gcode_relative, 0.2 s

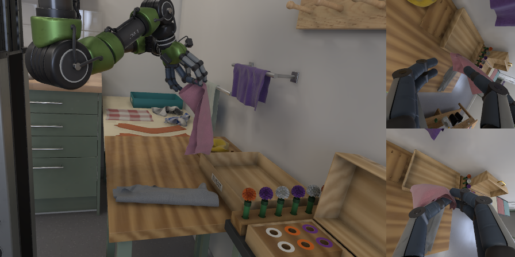R 449 -14 334, 70 -32 -64, 22 -76 62, 0, tips 0 -5 142, 12 7 145, -12 6 145. L 442 192 294, 37 -45 -81, 42 -70 58, 49, tips 0 34 146, 12 -33 147, -12 -32 146. Camera 199 -919 455, 25 93 -28, 97 -23 10

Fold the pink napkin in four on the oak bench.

T1 G91 G1 X-0.8 Y-0.9 Z0.2 A3.7 B0.2 C-6.1 S0.0
T2 G91 G1 X-0.6 Y-2.0 Z1.8 A-2.3 B3.0 C1.2 S49.5
